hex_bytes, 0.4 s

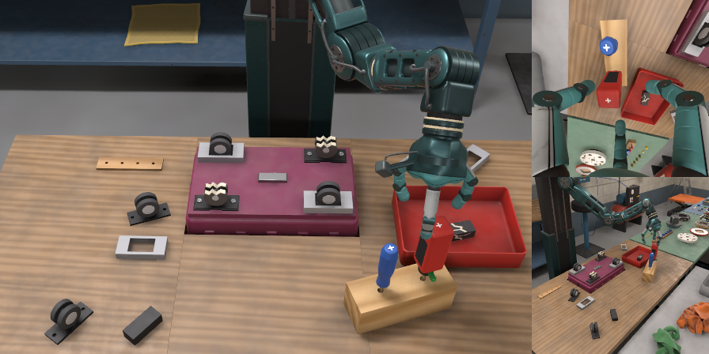R 265 848 750, 4 100 -2, 25 1 97, 84, tips 0 -51 152, 43 25 152, -43 25 152. Base. Camera 1096, -1 72 70, 100 1 0

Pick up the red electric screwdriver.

7557AA7E27DC8807A16DF800800800800800800800800800800800800
